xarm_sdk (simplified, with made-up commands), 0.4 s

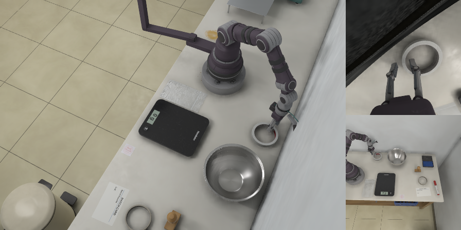R 133 252 27, 0 -1 -100, 94 -34 0, 30. Camera 759 216 1066, -42 -26 -87, -46 89 -4
arm.set_servo_cartesian([132.7, 251.6, 27.4, 180.0, 0.4, 69.8])
arm.set_gripper_position(279)

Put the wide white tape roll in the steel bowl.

arm.set_servo_cartesian([132.2, 251.9, 18.4, 180.0, 0.3, 69.8])
arm.set_gripper_position(2)
